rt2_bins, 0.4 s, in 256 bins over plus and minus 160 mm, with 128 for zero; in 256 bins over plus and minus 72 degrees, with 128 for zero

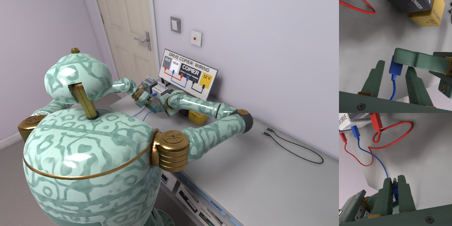R 515 -81 92, 41 58 -70, -40 -58 -71, 10. L 497 -62 91, -11 -74 -67, -41 -58 71, 36. Base. Camera -221 -322 779, 71 18 -68, 20 -98 -5

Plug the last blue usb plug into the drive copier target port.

0 128 128 128 128 128 128 255 128 127 128 128 128 128 255 128 128 128
